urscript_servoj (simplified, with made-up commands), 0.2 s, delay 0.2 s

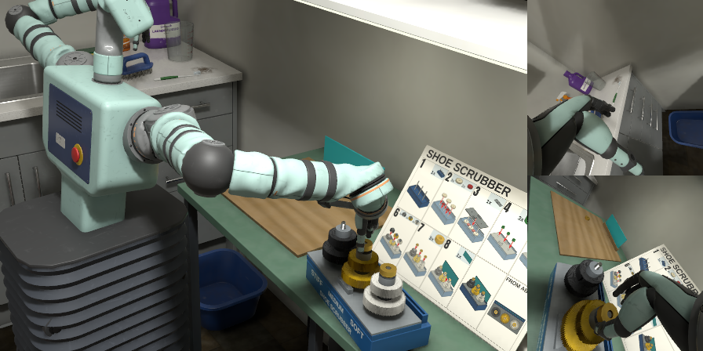R joints 106 135 -115 98 151 -64 -44, 311 -577 173, 0 0 -100, 88 47 0, 33, tips 12 7 104, 12 69 105, 6 37 63. L joints 111 120 -77 126 119 -110 103, 380 450 343, 0 0 -100, -76 -64 0, 81, tips 13 10 103, 18 -89 104, 3 -90 105. Torso joints 218. Base. Camera -543 -1285 862, 57 69 -45, 78 -63 2
right: servoj([1.8468, 2.3586, -2.0121, 1.7149, 2.6376, -1.1243, -0.7703])
right: rq_move(151)
right: set_thumb([0.012, 0.007, 0.104])
right: set_index([0.012, 0.069, 0.105])
right: set_middle([0.006, 0.037, 0.063])
left: servoj([1.9343, 2.1014, -1.3402, 2.1904, 2.0804, -1.9226, 1.8016])
left: rq_move(0)
left: set_thumb([0.013, 0.010, 0.103])
left: set_index([0.018, -0.089, 0.104])
left: set_middle([0.003, -0.090, 0.105])
set_torso([0.218])
set_base([0.000, 0.000, 0.0000])

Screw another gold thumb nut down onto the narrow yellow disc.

right: servoj([1.8276, 2.3080, -1.9958, 1.7653, 2.5923, -1.0453, -0.7133])
right: rq_move(166)
right: set_thumb([0.013, 0.013, 0.104])
right: set_middle([0.006, 0.037, 0.062])
left: servoj([1.9334, 2.0973, -1.3404, 2.1885, 2.0800, -1.9235, 1.8037])
set_base([0.000, 0.000, -0.0002])
